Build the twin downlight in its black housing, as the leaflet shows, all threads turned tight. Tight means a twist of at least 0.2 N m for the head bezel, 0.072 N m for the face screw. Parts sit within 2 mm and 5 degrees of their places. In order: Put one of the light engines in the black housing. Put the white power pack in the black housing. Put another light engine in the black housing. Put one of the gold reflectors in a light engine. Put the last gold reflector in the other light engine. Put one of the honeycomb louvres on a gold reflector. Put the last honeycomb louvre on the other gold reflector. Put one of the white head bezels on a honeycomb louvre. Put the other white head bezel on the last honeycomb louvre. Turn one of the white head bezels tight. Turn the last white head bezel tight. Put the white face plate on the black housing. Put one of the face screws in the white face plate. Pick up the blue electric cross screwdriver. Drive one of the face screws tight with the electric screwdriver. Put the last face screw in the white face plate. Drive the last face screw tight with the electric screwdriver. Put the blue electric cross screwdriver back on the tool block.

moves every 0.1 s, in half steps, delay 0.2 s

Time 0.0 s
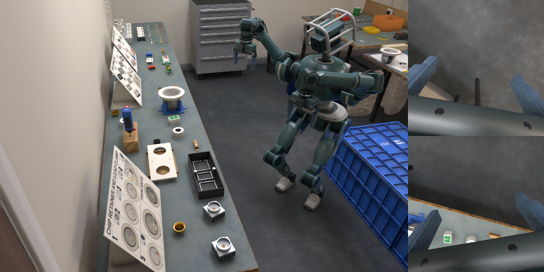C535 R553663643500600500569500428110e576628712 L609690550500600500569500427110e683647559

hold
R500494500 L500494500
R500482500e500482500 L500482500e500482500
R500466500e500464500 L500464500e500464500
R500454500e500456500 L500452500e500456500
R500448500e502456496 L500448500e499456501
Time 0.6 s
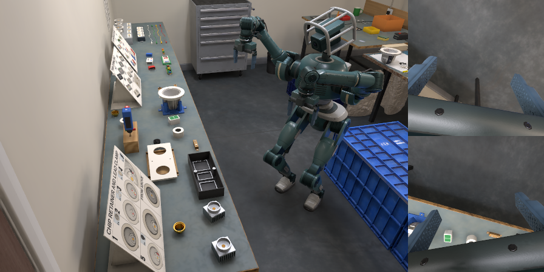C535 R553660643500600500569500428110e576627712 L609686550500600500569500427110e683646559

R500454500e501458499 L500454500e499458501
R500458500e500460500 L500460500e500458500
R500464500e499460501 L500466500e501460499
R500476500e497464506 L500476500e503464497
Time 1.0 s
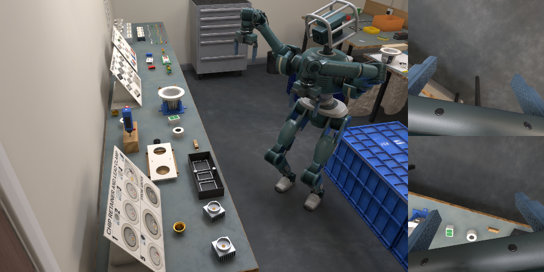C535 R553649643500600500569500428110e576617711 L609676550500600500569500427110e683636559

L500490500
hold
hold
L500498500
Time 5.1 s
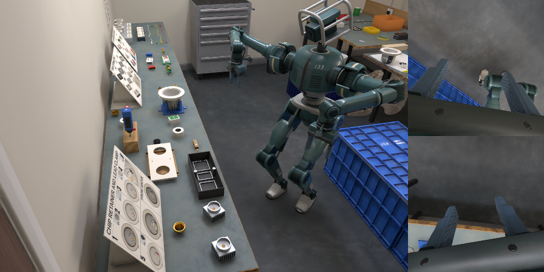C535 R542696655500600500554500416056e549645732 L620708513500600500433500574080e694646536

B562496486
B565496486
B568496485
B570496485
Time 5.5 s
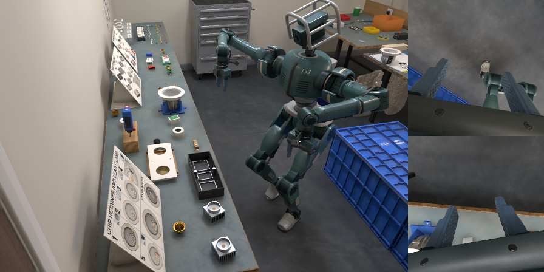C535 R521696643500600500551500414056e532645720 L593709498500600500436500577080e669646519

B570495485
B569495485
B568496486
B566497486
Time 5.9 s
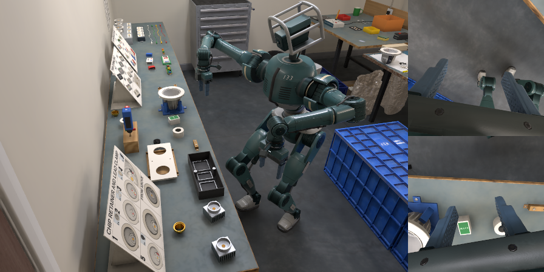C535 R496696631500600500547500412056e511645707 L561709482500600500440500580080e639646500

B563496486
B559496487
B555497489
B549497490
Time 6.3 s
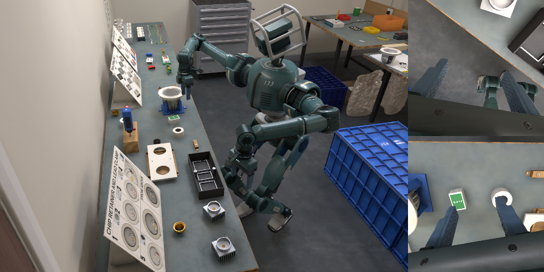C535 R472696620500600500543500410056e490645695 L531709469500600500443500582080e608646483

B543497491
B537498492
B530499493
B523499495
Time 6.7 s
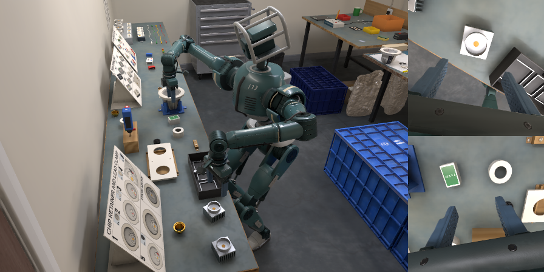C535 R454696613500600500540500408056e473645687 L509709460500600500446500584080e585646471

B515499497
B507500499
hold
hold
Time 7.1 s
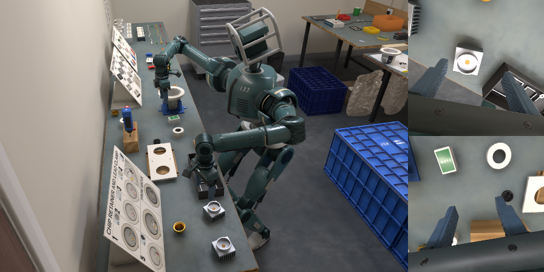C535 R447696610500600500539500408056e466645683 L499709456500600500447500585080e574646465

hold
hold
hold
hold
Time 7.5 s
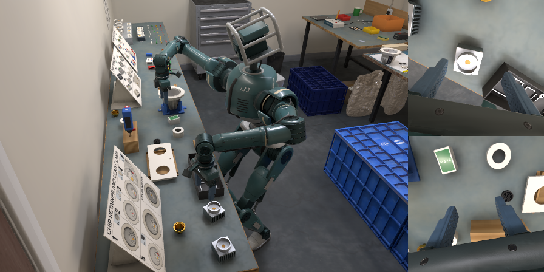C535 R447696610500600500539500408056e465645683 L499709456500600500447500585080e574646465

R503508506499524501500 L511506476500502500500
R502514511500550503500e502524514 L521514449500506500500
R504520516501570504500e504526516 L532522425500508500500
R506524519501586504500e508520517 L538526411500510500500
R508526520500592506500 L541528403500510500500
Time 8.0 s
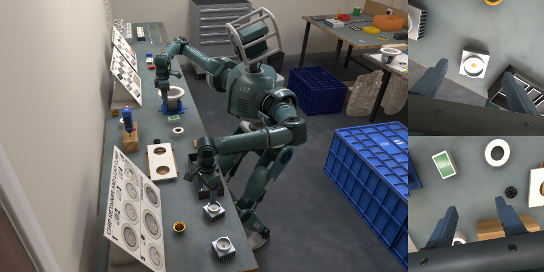C535 R447697611499600499522500402056e466648685 L501710451500600500448500586080e575647464

R506526522501592504500 L540528401500512500500
R507528523503592503500 L540528404500512500500
R507526523504592504500 L538528411499510501500
R509526522504592504500 L527530435497506500500
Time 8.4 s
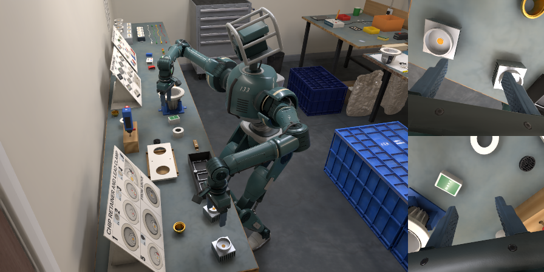C535 R449703616496600502456500410056e467652688 L510716430500600501456499590080e577653463

R509526522506592503500 L514530462497504500500
R507526523504592502500 L503518486
R510526523506592500500 L500506497500500500500
R512526522506594500500
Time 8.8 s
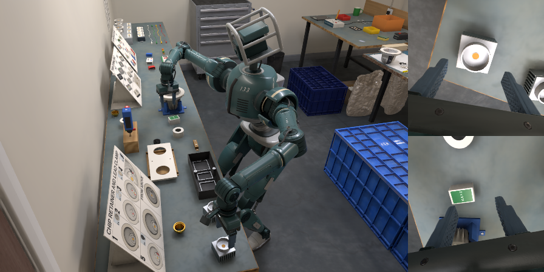C535 R451709621496600508408500460056e468656690 L516723416500600500461500592080e575658462

R510526520506594500500
R510526520506592497500
R510526520504592496500
R512526519504590496500
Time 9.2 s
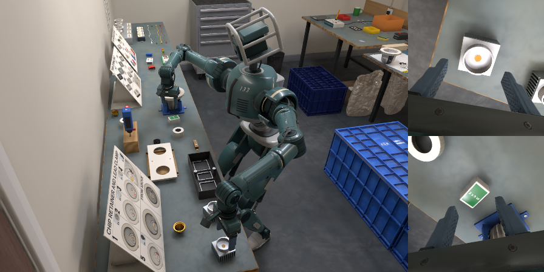C535 R453715625504599512405500530056e469660692 L516723415500600500461500592080e574658462

R511526517503586497500
R508528512503564497500
R504530507501538499500
R503520503500516500500
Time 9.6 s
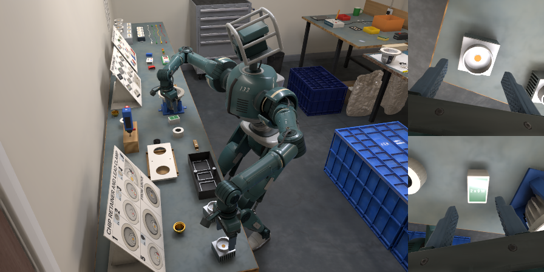C535 R455721630514599509445500584056e473665696 L516723415500600500461500592080e574658462

R501506501500504500500
R500500500
hold
L500502500
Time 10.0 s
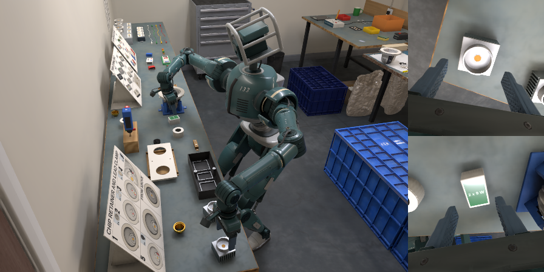C535 R456725631516598506461500592056e475667697 L516723415500600500461500592080e574658462

L496520501
L493540501
L494544500
L497540500
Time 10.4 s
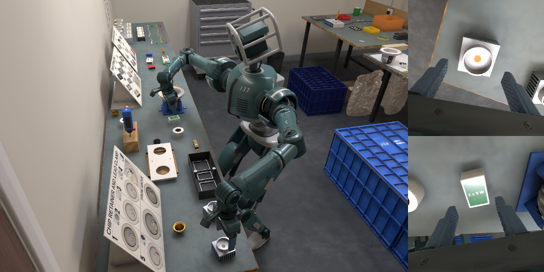C535 R456725631516598507461500592056e475667697 L516725416500600500461500592080e574659462

L500538500
L500534500
L500520500
hold
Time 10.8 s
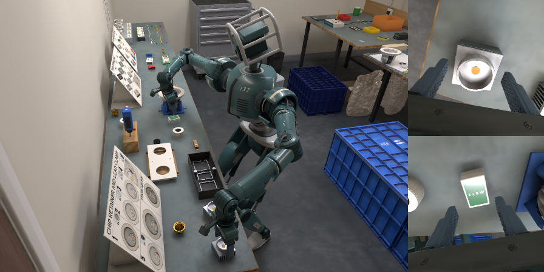C535 R456725631516598507460500592056e475667697 L515734416500600500461500592080e572663462

hold
L501500499
hold
hold
L500500500500500500473
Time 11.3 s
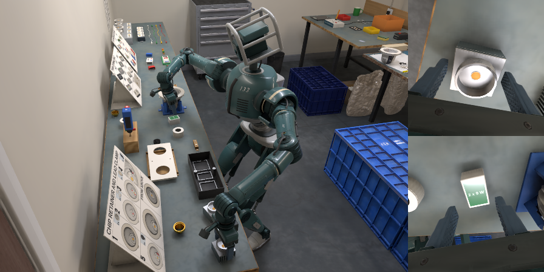C535 R456725631516598507460500592056e475667697 L515737416500600500461500592080e572664462

hold
hold
hold
hold
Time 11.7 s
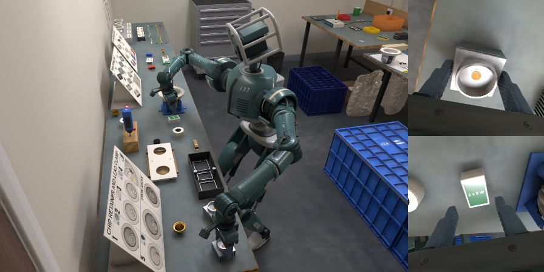C535 R456725631516598507460500592056e475667697 L515737416500600500461500592064e572664462

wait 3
R501520501505500490500
R500540503508500482500
R497544503508500482500e471496477
R500540500505500487500 Le494494500
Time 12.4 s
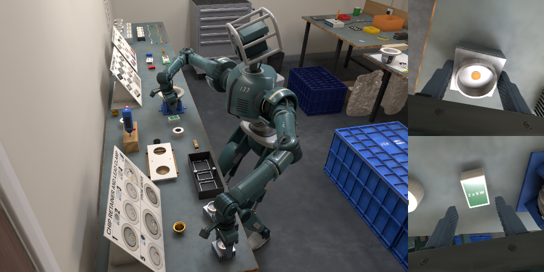C535 R456726631519598508460500592056e473666696 L515737416500600500461500592064e572664462

R500534500
R500528500
R500518500
hold
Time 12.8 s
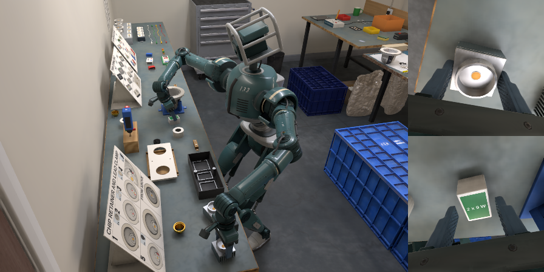C535 R456735631528595512460500592056e469665692 L515737416500600500461500592064e571663462

hold
hold
R500500500500500500473
hold
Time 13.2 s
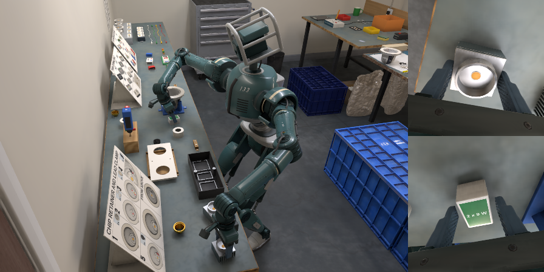C535 R456738631528595512460500592056e468666692 L515737416500600500461500592064e571663462

hold
hold
hold
hold
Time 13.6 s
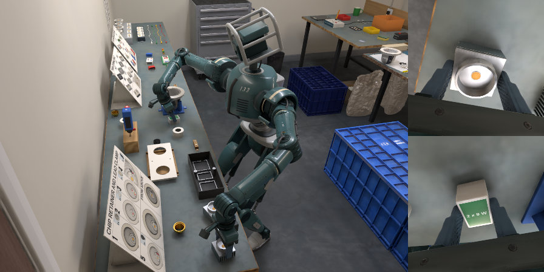C535 R456738631528595512460500592039e468666692 L515737416500600500461500592064e571663462

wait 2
R505472490 L500472500500506500500
R511444474500502500500 L500442500500514500500
R521432443 L499432499500522500500
R529430416501504499500 L500442500500526500500
R534434401501506499500 L499466499500518500500
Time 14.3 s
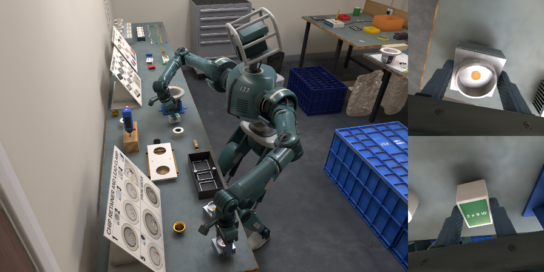C535 R457732628528595512461500592039e468665691 L515731416500600500466500594064e573661462

R537440398500506500500
R539450394500506500500
R539462389499506499500
R542476383499506499500e466458388
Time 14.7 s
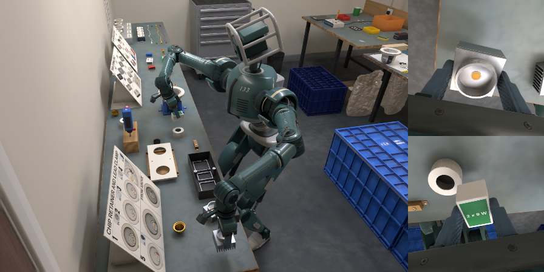C535 R464717608528595512464499593039e457655676 L515723415500600500478500597064e573658462

R542486383497506500500e474464383
R542494383499506501500e483474380
R541498382e490486376
R542500380499506499500e500492378
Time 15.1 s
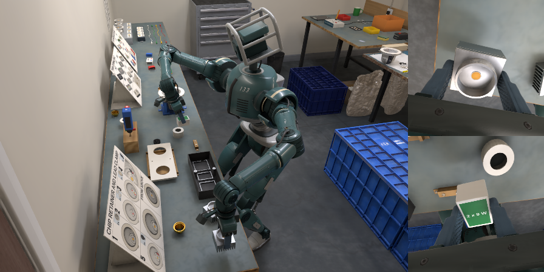C535 R474711583529595511468499595039e450646651 L515723415500600500478500597064e573658462

R542502380497506500500e510496380
R542504380497506500500e520502382
R541508382497506500500e528508382
R539512380499506501500
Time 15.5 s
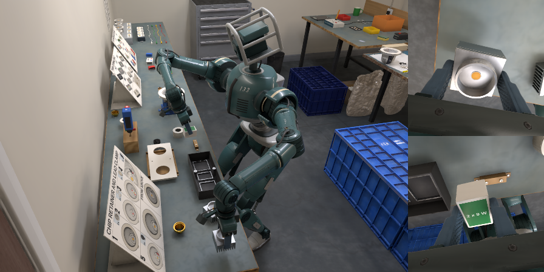C535 R483711558529595510471499596039e450644624 L515723415500600500478500597064e573658462

R541516382499506501500
R539520383497506500500
R538524390497506500500
R528530418
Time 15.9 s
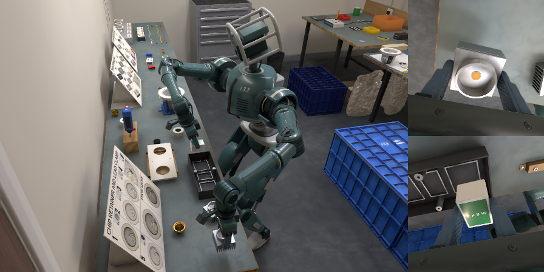C535 R493714532530595509475499597039e458647599 L515723415500600500478500597064e573658462

R514532450
R503520476
hold
hold
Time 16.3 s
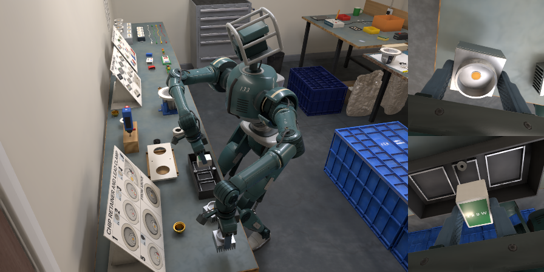C535 R500720514530595508477499597039e468654582 L515723415500600500478500597064e573658462

hold
R501518499500502500500
R503534497
R501542499
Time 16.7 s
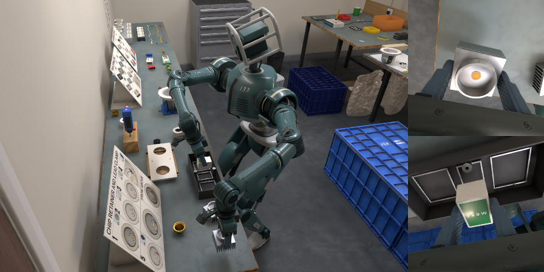C535 R500721513530595507478500597039e468654582 L515723415500600500478500597064e573658462

R500542500
R500540500
R500534500
R500518500
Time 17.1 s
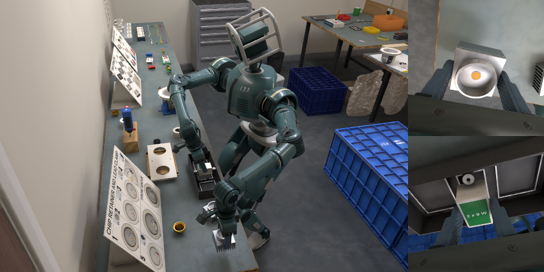C535 R500730513530595507478500598039e468659581 L515723415500600500478500597064e573658462

hold
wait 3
R501502501
R501506501499498499500
R501508501
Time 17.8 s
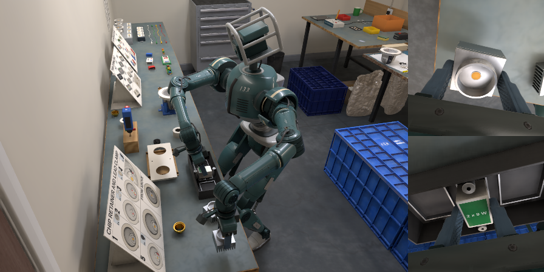C535 R500734513530595507478500598039e469661580 L515723415500600500478500597064e573658462

R500508500
R500508500
R500508500
R500508500
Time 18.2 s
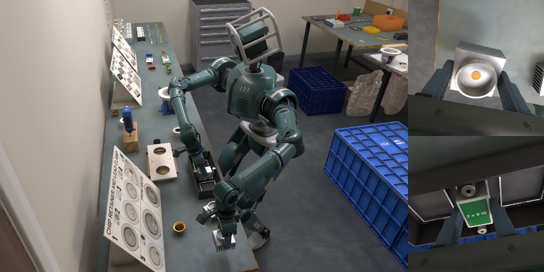C535 R501735513531595506477501597039e468663580 L515723415500600500478500597064e573658462

R501508501
R501506501
hold
hold
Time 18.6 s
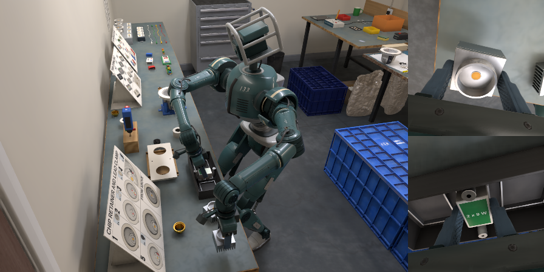C535 R501737513531595506477501597039e468663580 L515723415500600500478500597064e573658462

R500500500
hold
hold
hold
R500500500500500500510
R500500500500500500508
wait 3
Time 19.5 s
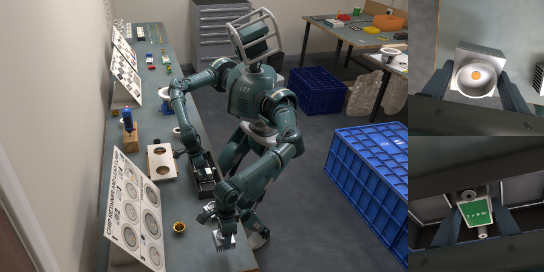C535 R500737513531595506477501597049e468664580 L515723415500600500478500597064e573658462

hold
R498470504 L497492530
R495444515500502503500 L493486561
R476440551498506507500 L490480587
R458450584498512510514 L488480603
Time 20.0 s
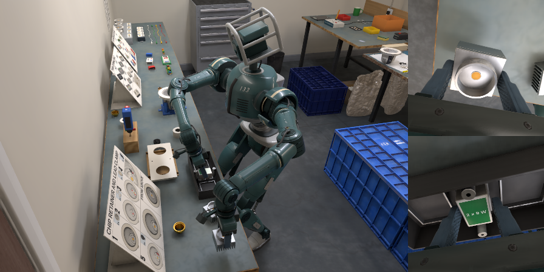C535 R500735513531595506477501597047e468662580 L515723418500600500478500597064e575657462

R446458601498514513500 L485482611
R446464607499514514500 L485484614
R443466606501516513500 L486486615e508484503
R440468606501516513500 L486490615e498482504
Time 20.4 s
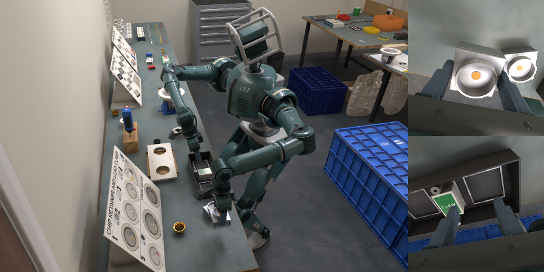C535 R492723529524597503485501599056e458649596 L512719439500600499478501597064e583654462

R434474606501514513500 L485494614e490484504
R430480604501514513500 L485496614e479484503
R425484601501514513500 L483498615e469482504
R420490600502514514500 L485506614e462484505
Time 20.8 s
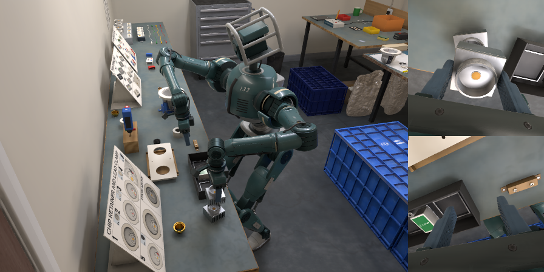C535 R479716551514599500496501600061e452639621 L509717464500600499478501597064e584651463

R415496597502514514500 L487524601e454492506
R412498594502514514500 L489540583e453500505
R411500592504516513500 L495550548e466510501
R411500592504516513500e516528588 L498550515e483514499
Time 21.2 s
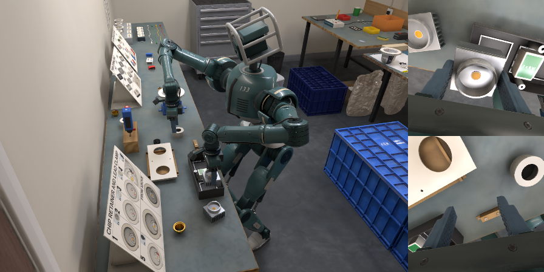C535 R462714573504600499507501600061e452637646 L506719489500600499478501597064e575648464

R409500594505514514500e516542586 L500532500
R409502594505514514500e520540579
R411502595505514514500e521546568
R409502594505514514500
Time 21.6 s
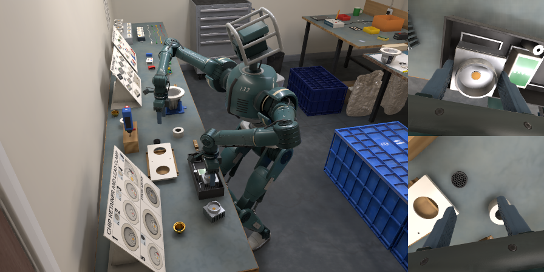C535 R442713593494600500518501598061e455644666 L505729495500600500478500597064e570650464

R407504593505516514500
R405504592505516514500
R403508586506516513500
R400514583508516515500
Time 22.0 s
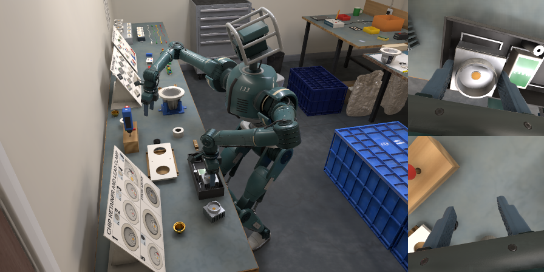C535 R422714613484599504529501596061e460652680 L505729495500600500478500597064e570650464

R396520579508514515500
R393524573506514513500
R392526569506516513500
R389528566508516515500
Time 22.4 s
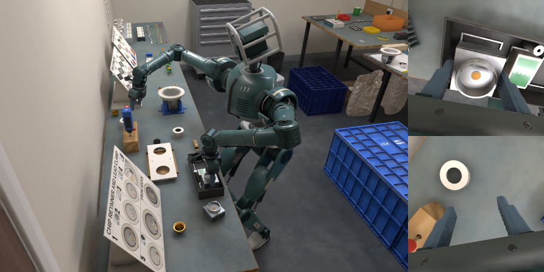C535 R400716630475596510540500592061e462656683 L505729495500600500478500597064e570650464

R391528564508514515500
R397528559508512512500
R423530546507510510500
R452532528504506507500
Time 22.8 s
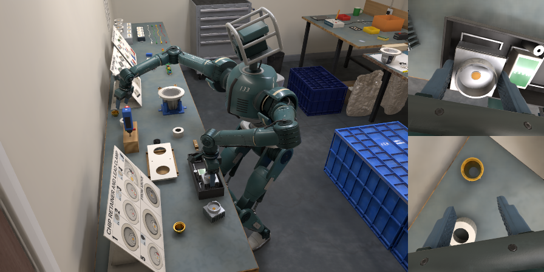C535 R377722644468593518550500587061e456658676 L505729495500600500478500597064e570650464

R477522513
R493508504503500503500
hold
hold
